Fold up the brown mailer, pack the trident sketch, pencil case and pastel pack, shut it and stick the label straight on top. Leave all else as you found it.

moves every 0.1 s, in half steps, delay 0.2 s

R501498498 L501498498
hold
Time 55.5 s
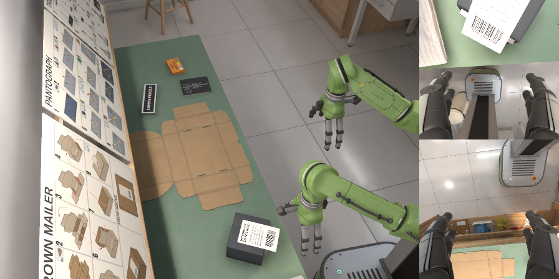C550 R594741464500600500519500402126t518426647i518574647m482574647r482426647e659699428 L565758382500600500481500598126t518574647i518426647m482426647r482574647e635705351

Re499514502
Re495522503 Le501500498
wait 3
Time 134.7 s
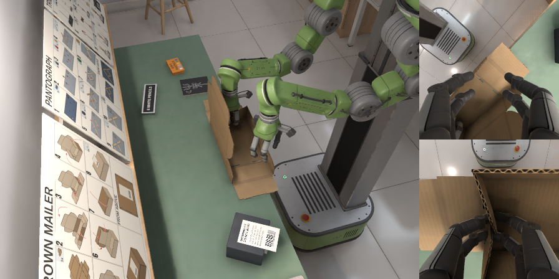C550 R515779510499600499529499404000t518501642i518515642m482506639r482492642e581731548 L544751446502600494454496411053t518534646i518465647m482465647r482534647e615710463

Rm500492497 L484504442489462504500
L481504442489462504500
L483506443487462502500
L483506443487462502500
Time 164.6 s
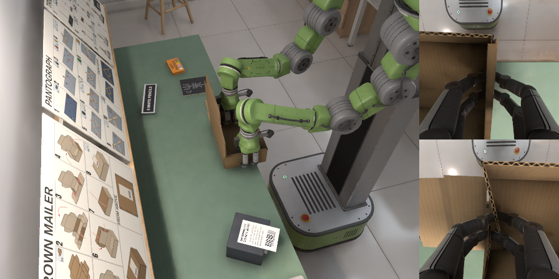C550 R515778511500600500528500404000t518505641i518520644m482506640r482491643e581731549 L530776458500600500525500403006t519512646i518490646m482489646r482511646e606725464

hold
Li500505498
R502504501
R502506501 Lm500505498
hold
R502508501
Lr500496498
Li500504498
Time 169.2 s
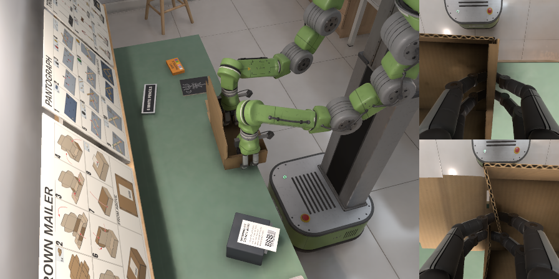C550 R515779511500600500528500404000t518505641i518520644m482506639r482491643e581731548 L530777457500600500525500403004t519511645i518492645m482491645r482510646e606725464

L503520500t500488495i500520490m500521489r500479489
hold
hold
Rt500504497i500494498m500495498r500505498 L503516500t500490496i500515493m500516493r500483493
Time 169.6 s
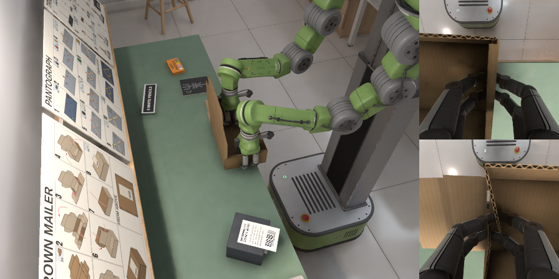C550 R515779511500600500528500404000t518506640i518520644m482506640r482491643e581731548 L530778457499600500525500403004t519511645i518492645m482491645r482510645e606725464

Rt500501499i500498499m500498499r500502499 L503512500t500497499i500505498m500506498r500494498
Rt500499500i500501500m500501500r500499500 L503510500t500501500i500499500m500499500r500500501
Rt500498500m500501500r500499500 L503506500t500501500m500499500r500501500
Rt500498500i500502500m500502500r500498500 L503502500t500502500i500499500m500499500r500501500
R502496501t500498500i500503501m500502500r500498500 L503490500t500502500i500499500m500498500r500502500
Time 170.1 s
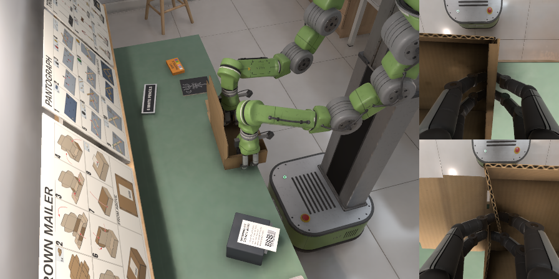C550 R515779511500600500529500404001t518504641i518521644m482507640r482489643e581732548 L530778457500600500524500403007t519513645i518490645m482489646r482512646e606726464

R502468504502504501500t500491502i500508502m500507502r500493501 L500464500t500506500i500493500m500493500r500507500
R503434505502506501500t501476505i500516503m500517505r500485503 L499436502t500512501i500485501m500486501r500513500
R505414504500506500500t501471505i500518502m500524506r500480503 L499422502500502500500t500517501i500481501m500482501r500517500
R505414510500506500500t501476503i500514501m500521504r500483502 L497424503i500484501m500485501r500514501
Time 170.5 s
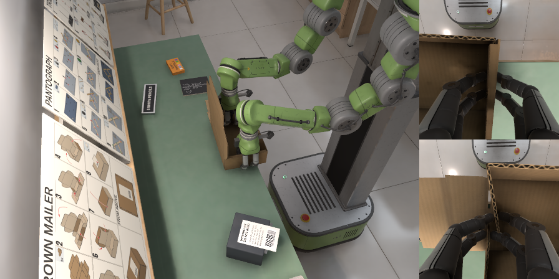C550 R515775512500600500527500404013t518497642i518526645m482511641r482485644e581731548 L530774457500600500524500403016t519518645i518486645m482485646r482516646e605724464

R503430537496506499500t500487501i500507500m500512502r500491501 L492434512500502500500m500491500r500509500
R504450569490504497500i500501500m500504501r500498501 L488448526r500504500
R505472596487502494500t500498500i500498500m500499500 L484470544
R505486612485500495500i500497500m500499500 L478490557
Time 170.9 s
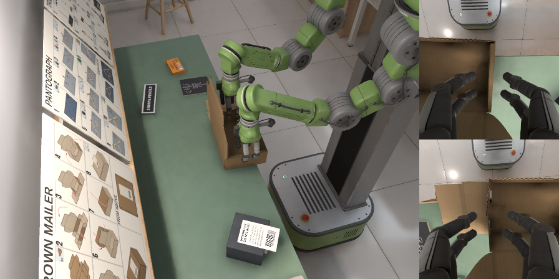C550 R516759519500600497523497403057t518468646i518542647m482534646r482467647e581725551 L528758459499600500523500403049t519533646i518468647m482468647r482533647e602718465

R505496617484500497500t500499500i500496500 L475504566
R503500616484500497500i500495500 L476508561
R505508615485502495500i500495500 L482526545
R507518611488506495500i500495500 L491546526
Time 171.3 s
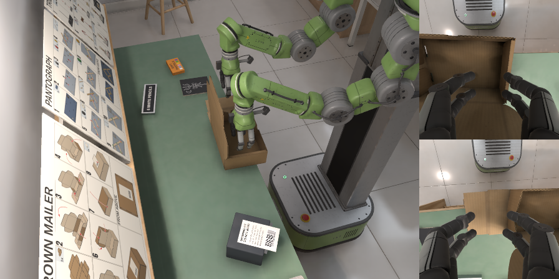C550 R517757539503599486523486404055t518467646i518539647m482533646r482467647e587723560 L524757470500600500523500403050t519533646i518467647m482467647r482533647e597717468

R510532608492510494500i500497500 L498562512
R513544605494512495500 L502566501
R512552603495514496500 L503568497
R513558595495514496500 L503564500
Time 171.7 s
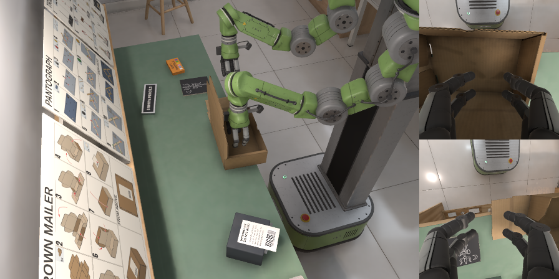C550 R519763564506597476516476404050t518467646i518534647m482533646r482467647e588723565 L521769475500600500523500403050t519533646i518467647m482467647r482533647e597722470

R510574572495510496500 L503540500
R508594543494506495500
R503608518493502496500
R502610504493502499500
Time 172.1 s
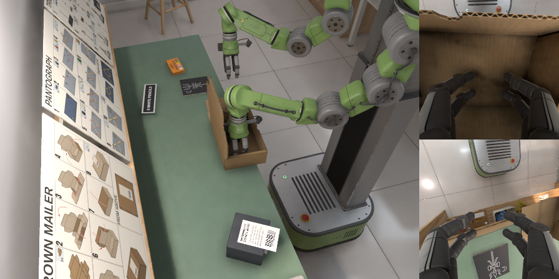C550 R520776578507596471509471405050t518467646i518533647m482533646r482467647e587729569 L521778476500600500523500403050t519533646i518467647m482467647r482533647e598725469

R502606494
R503592487499500502500
R503556487
Re501476498
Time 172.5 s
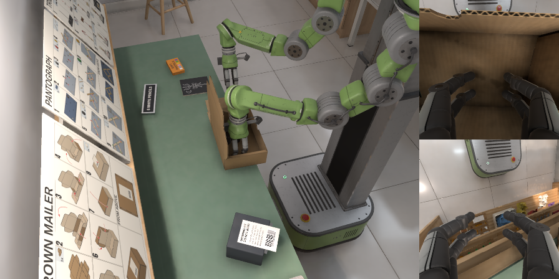C550 R521800579509594466508465406050t518467646i518533647m482533646r482467647e586732570 L521778476500600500523500403050t519533646i518467647m482467647r482533647e598725469

R503502497
hold
hold
hold
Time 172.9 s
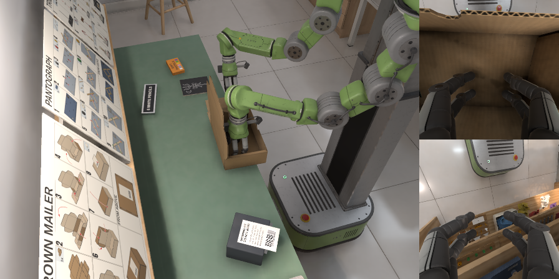C550 R521803578508594466508466406050t518467646i518533647m482533646r482467647e586733569 L522778476500600500523500403050t519533646i518467647m482467647r482533647e598725469

L504500498
hold
L504498498
hold
hold
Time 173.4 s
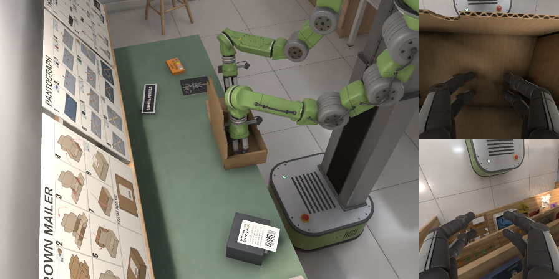C550 R521803578508594467508466406050t518467646i518533647m482533646r482467647e586733569 L522778475500600500523500403050t519533646i518467647m482467647r482533647e599725469

hold
L503502500
L503508500
L503512500
L503514497
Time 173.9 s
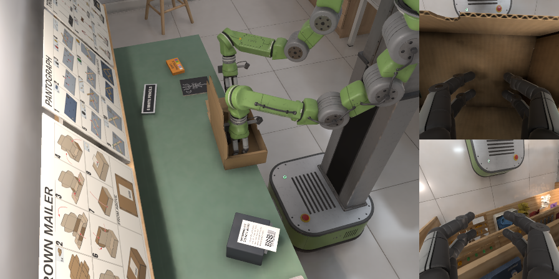C550 R521803578508594467508466406050t518467646i518533647m482533646r482467647e586733569 L522778476499600500523500403050t519533646i518467646m482467646r482533646e599725469

L503518497
L503520497
Li500499501
L503522497m500499501
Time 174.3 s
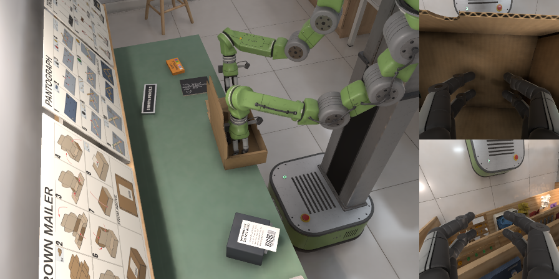C550 R521803578508594467508466406050t518467646i518533647m482533646r482467647e586733569 L522778476499600500523500403049t519533646i518468646m482468646r482534646e598725469

Lr500499501
Lt500500501
Li500498502m500498501
Rt500518500i500519500m500519500r500512500
Rt500524497i500517501m500517501r500518496 Lt499501501
Rt500530488i500519499m500519499r500518495
Rt500529485i500519497m500519497r500517494 Li500497502
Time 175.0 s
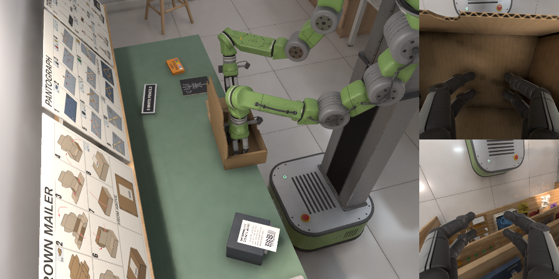C550 R521803578508594467508466406048t518483646i518546647m482546647r482477646e586733569 L522778476499600500523500403049t519533647i518468646m482468646r482534646e598725469

Rt500524486i500519497m500519497r500517493 Lm500497501
Rt500518489i500519495m500519495r500516492 Lr500498501
Ri500518494m500518494r500515491
Ri500515495m500514495r500514490 Li500496501
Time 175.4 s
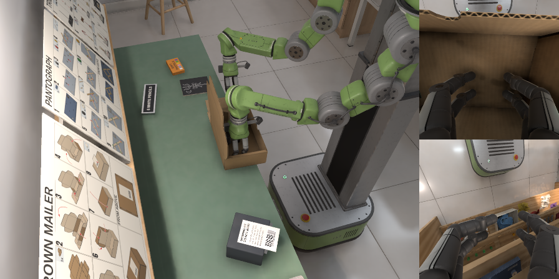C550 R521803578508594467508466406037t518513630i518566645m482566645r482496639e586733569 L522778476499600500523500403049t518533647i518468646m482468647r482534646e598725469

Ri500511496m500510497r500513490 L503522497
Rt500500499i500508497m500507498r500509491 Lt500501500
Ri500507497m500507497r500505492
Ri500506498m500507498r500503494 Lm500497500
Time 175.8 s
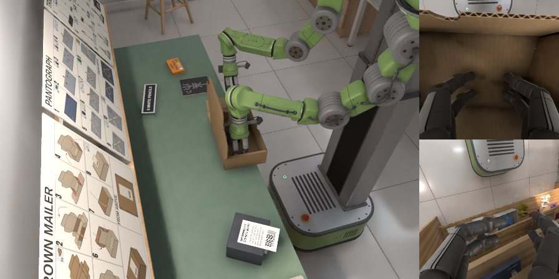C550 R521803578508594467508466406048t518520625i518583639m482583639r482513627e586733569 L522778476499600500523500403049t518533647i518468646m482467647r482533647e598725469

Ri500506498m500506498r500502496
Rt500501497i500506497m500506497 Lt500502500
Rt500501496i500506496m500507496 Li500496502r500499501
R496502499t500501495i500506496m500507496
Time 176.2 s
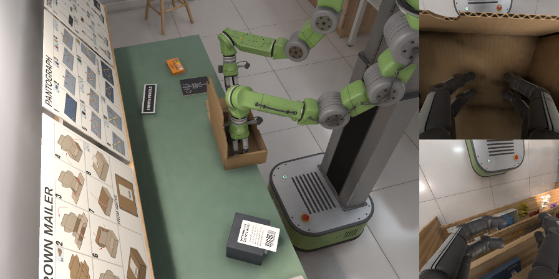C550 R521803578508594467508466406057t518520624i518593635m482592636r482517620e586733569 L522778476499600500523500403049t518533647i518467646m482466646r482533647e598725469

Rt500501496i500505497m500506497
Rt500500496i500504498m500506496
R497500497i500504497m500504496 Li500495502
Rt500500498i500504497
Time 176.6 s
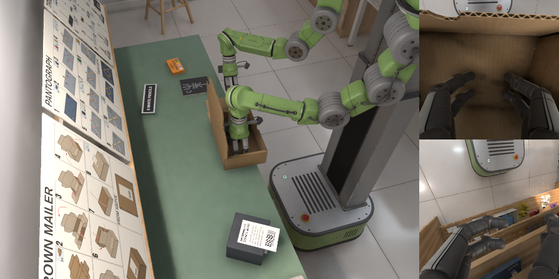C550 R521803578508594467508466406062t518521618i518599631m482600631r482517620e586733569 L522778476499600500523500403051t518534647i518467646m482465647r482533647e598725469

R500500494t500500498m500502498 Lm500500501
R505500475m500505496
R511502454500502500500
R512504442m500501498 Lt500499500
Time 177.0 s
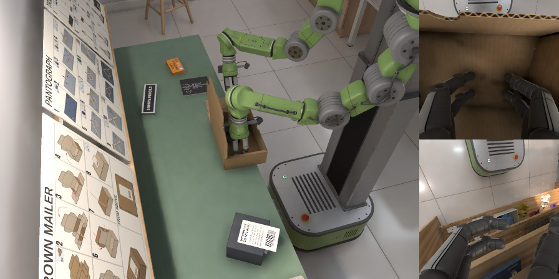C550 R521803576508594467508466406067t518521615i518604628m482602630r482517620e587733569 L522778476499600500523500403051t518534647i518468646m482466647r482533647e598725469

R514504441500502500500 Li500494502m500501500
R514502441500502500500
R513498445500502500500
R506476465 Lt500499500
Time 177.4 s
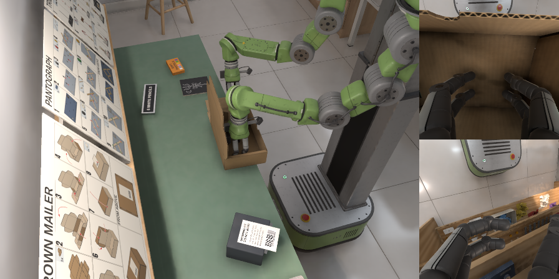C550 R524803566507594467507466406067t518521615i518604628m482603628r482517620e593734565 L522778476499600500523501403050t518534647i518467647m482466647r482533647e598725469

R500454484 Lm500502500
R498438493502500501500m500498503 L504522498
R497432492506496502500m500495505 Li500493502
R495430485509492502500 Lt500499500m500503500
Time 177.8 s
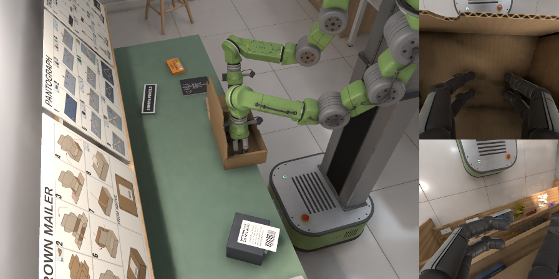C550 R525795560506594468506467406067t518521615i518604628m482603629r482517620e596734564 L522778476499600500523501403050t518533647i518468647m482466647r482533647e598725469

R490432478512488505500m500499501
R485436471513480506500m500506495
R481440463512474508500i500504497m500508493
R481448452508472506500i500504496m500508492 Li500493501m500503499
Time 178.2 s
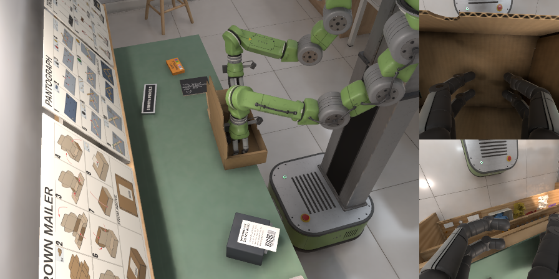C550 R524781557505597476516476404065t518521615i518601630m482600632r482517620e596732563 L522778476499600500523501403050t518533647i518468647m482466647r482533647e598725469

R483458443505472507500i500502498m500505495
R485470440502474504500i500504496m500505495
R490482450500480503500i500504497m500506494 Lm500499500
R496498499502496501500i500501499m500506494 Li500493502r500500501
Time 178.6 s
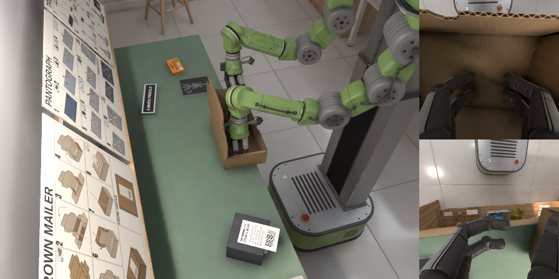C550 R520772546504598482535482408067t518521615i518604628m482601631r482517620e592730561 L522778475499600500523500403050t518533647i518467646m482469646r482533646e598725469

R498512551503512500500i500498502
R499522584504520498500
R500524589505520497500m500505495
R497518592505520497500
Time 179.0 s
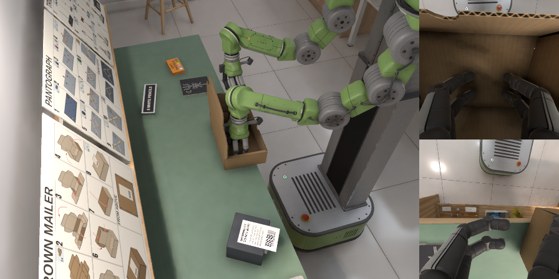C550 R520773551503599484534484407068t518521615i518605627m482603629r482517620e593730562 L522778475499600500523500403050t518532647i518467646m482468646r482532646e598725469

R494506590504518498500 Lt500501500r500501501
R495500559m500498501
R496500523m500497503
R499500502503500500500m500497503
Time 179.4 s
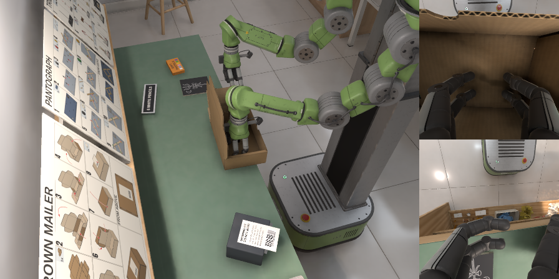C550 R520776569503599485521485403067t518521615i518604628m482607624r482517620e591730564 L522778475499600500523500403050t518533646i518467646m482468646r482533646e598725469

hold
Rt500499501i500495504m500493506r500494508 Lt501501500
Rt500486515i500488510m500485511r500488511
Rt500484514i500483512m500483512r500487511
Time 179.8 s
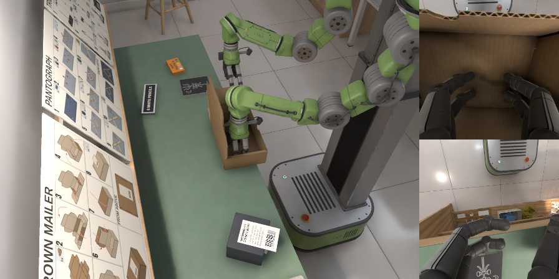C550 R519776570502599486521486403066t518520615i518602629m482603629r482516621e591730564 L522778475499600500523500403050t519533646i518467646m482468646r482533646e598725469

Rt500485511i500484511m500482511r500486510
Rt500485507i500482510m500482509r500485509
Rt500484507i500481509m500481509r500485509 Lt499500500
Rt500481507i500481508m500481507r500484507
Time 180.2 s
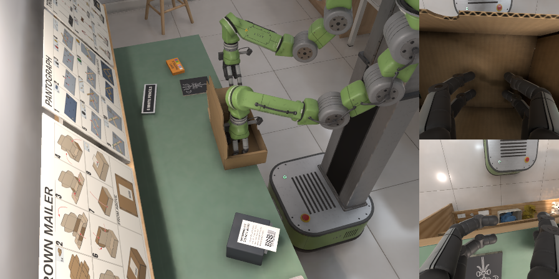C550 R519776570503599486521486403066t518503630i518586642m482584642r482501634e591730564 L522778475499600500523500403051t519533646i518467646m482468646r482533646e598725469

Rt500483507i500480506m500480505r500483506 Li500493503r500501502
Rt500487507i500485504m500482504r500483505
Rt500490507i500488502m500485502r500486504
Rt500492506i500491501m500488501 Li500492502
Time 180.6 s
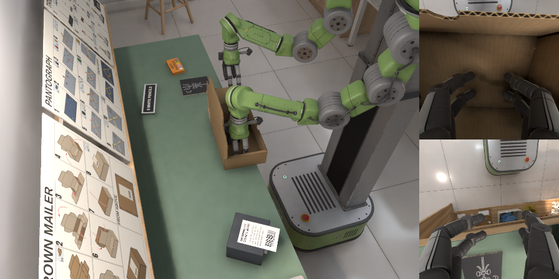C550 R519776570502599486521486403065t518481640i518562651m482559651r482482643e591730564 L522778476499600500523500403050t518533646i518467647m482468646r482533647e598725469

Rt500494503i500493500m500491500
Ri500493499m500493499 Lr500502501
R495502496i500494499m500494498
R482502482506500500500i500493499m500494498
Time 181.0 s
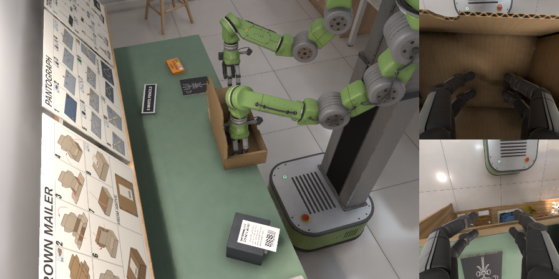C550 R520776570502599486521486403062t518471646i518549652m482544652r482471646e591730564 L522778475499600500523501403050t518533646i518467647m482468646r482533647e598725469

R465502467510498501500i500493499m500494498
R454500458512498502500i500493498m500493498
R453502457510498503500i500494498m500493497 Li500491502
R454502455512498505500i500494498m500494497
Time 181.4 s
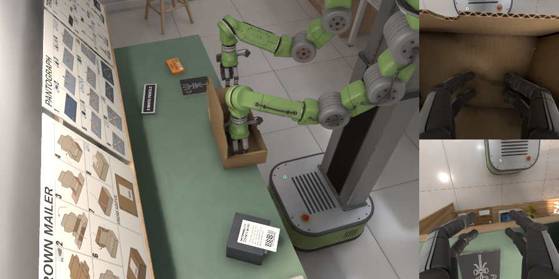C550 R514776565502600492522492403054t518470646i518540651m482536649r482471646e587730563 L522778476499600500523501403050t518533646i518467647m482468646r482533647e598725469

R458502459510498503500i500493497
R472500474i500494497
R489500488502500501500i500495498 Li500491501
hold
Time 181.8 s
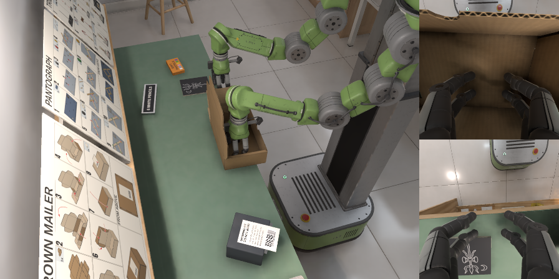C550 R506776558501600499523498403045t518470646i518531647m482530646r482471646e581729561 L522778475499600501523501403050t518533646i518467647m482468646r482533647e598725469

Ri500499500
Lr500503501
hold
R503498484498500499500t500502500i500497500m500498500r500503500
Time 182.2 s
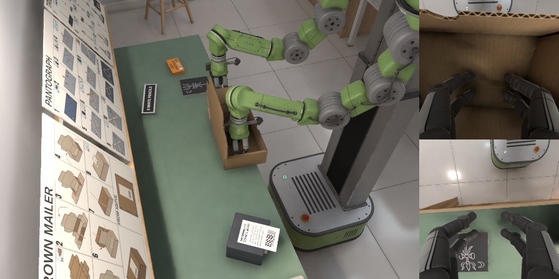C550 R506776557500600499523499403043t518470646i518529647m482530646r482471646e581729561 L522778475499600500523500403051t518533646i518467646m482468646r482533646e598725469

R509496455494500498500t500506499i500491498m500492498r500509498 Li500491502
R515486434493500499500t500500501i500501500m500500501r500500501
R517470428494500498500t500498501m500502501r500497501 Lt500499500
R516458432490500497500i500505501m500504501
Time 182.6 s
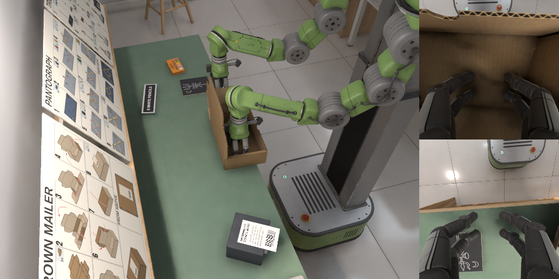C550 R508774548501600495523495403038t518472647i518526646m482526646r482474646e582729559 L522778475499600500523500403051t518533646i518467646m482468646r482533646e598725469

R513454435483500496500t500499500r500498500
R513458435478500495500
R515460434477500493500 Li500491503
R515466434474500494500 Lt501499501
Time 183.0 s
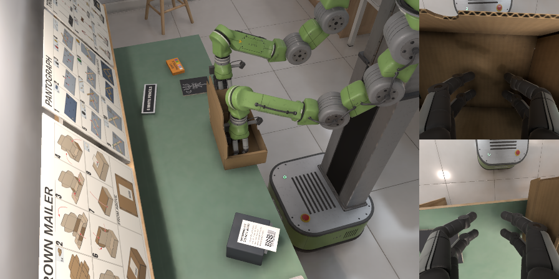C550 R511765534503599484522484404042t518471647i518529647m482529647r482471647e581727558 L522778475499600500523500403051t518533646i518467646m482468646r482533646e598725469

R513474435468498491500
R513484435464498490500 Lr500503502
R512494437465500491500 L504522498498500499500
R512506442471500494500
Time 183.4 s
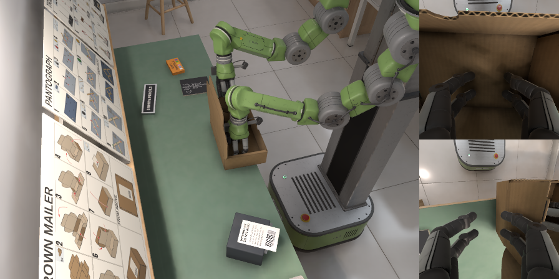C550 R514760520509592463522462410042t518471647i518529647m482528646r482471647e580727557 L522778475499600500523501403050t519533647i518467647m482468646r482533647e598725469

R512520449483500496500m500503501 Li500491502
R510532461498500499500m500505502 Lr500503501
R506536474519500503500i500505502m500506502 Lt499499500
R504534483530500508500i500503501m500506502 Lt499500499
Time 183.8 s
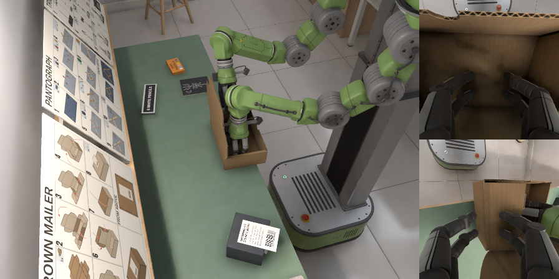C550 R517764512511589456521454413042t518471647i518528646m482527646r482471647e581730556 L522778476499600500523500403050t519533647i518467647m482468646r482533647e598725469

R502526488535500509500i500501500 Lt499500499
R502520491535500509500i500499499m500502500
R499514492536500510500m500499499 Lr500504501
R501514493538500508500m500498499
